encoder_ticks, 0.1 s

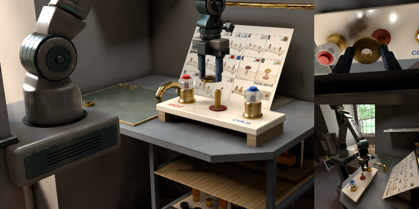R joints 8 31 -10 103 7 46 -21, 545 -137 155, -1 0 -100, -2 -100 0, 52. Torso joints 569. Base. Camera -558 -961 496, 69 66 -30, 68 -73 -4
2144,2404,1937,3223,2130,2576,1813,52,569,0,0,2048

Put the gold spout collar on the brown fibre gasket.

2162,2405,1938,3230,2132,2564,1794,42,569,0,0,2048
